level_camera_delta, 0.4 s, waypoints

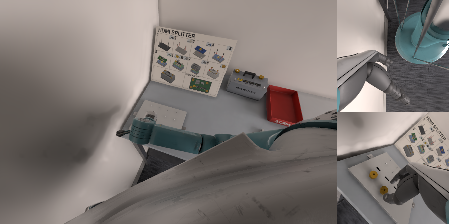R -79 577 282, 0 100 0, 17 0 99, 21, tips 15 22 124, 15 73 126, 6 44 75. L -208 836 -229, 31 70 -64, 28 -71 -65, 96, tips 15 12 123, 21 -106 124, 4 -106 125. Base. Head -26 57. Camera 1480, 0 84 54, 100 0 0

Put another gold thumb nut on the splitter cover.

R499529500500500500501t500500500i500500500m500500500 L500500500 B500500500 E501500
